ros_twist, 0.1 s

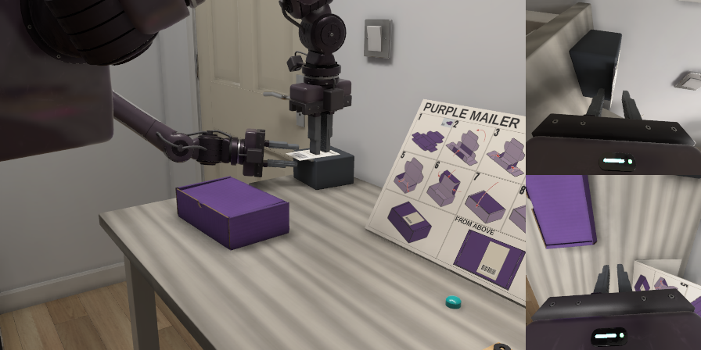R 525 -134 1016, 4 4 -100, 99 -12 3, 13. L 698 113 918, 74 -67 -9, 10 -3 99, 32. Base. Camera -211 -810 1269, 63 72 -30, 75 -66 -2

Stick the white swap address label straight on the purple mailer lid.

right_twist: {linear: {x: 0.000, y: 0.000, z: 0.000}, angular: {x: 0.00, y: 0.00, z: 0.00}}
right_gripper: {position: 0.013}
left_twist: {linear: {x: 0.000, y: 0.000, z: 0.000}, angular: {x: 0.00, y: 0.00, z: 0.00}}
left_gripper: {position: 0.000}
cmd_vel: {linear: {x: 0.000, y: 0.000}, angular: {z: 0.00}}
